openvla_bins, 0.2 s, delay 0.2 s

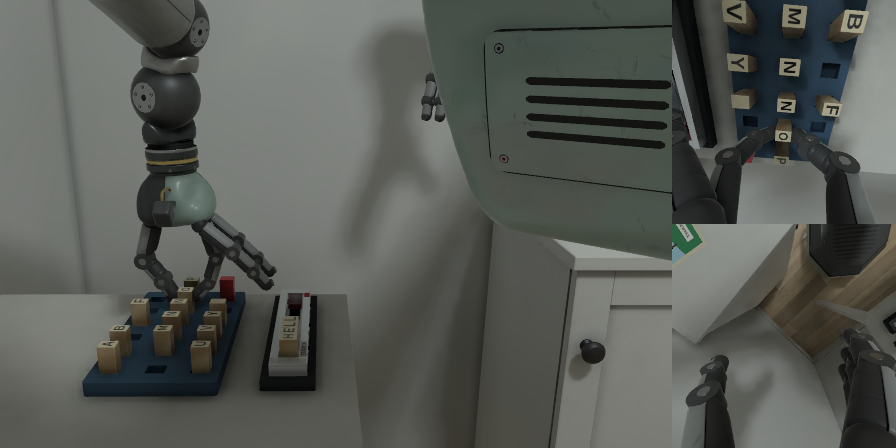R 203 -185 946, -1 96 27, -62 21 -76, 126, tips 0 -75 145, 23 74 147, 0 74 147, -23 74 147. L -188 78 734, 2 96 27, -100 3 -2, 14, tips 0 16 145, 23 -103 128, 0 -15 148, -23 -103 129. Base. Camera 325, 1 -96 -27

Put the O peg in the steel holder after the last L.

128 128 128 128 128 128 255 128 128 128 128 128 128 128 128 128 128 128 128 135 111 119 127 128 128 0 128 128 128 128 128 128 128 128 128 128 128 128 128 128 128
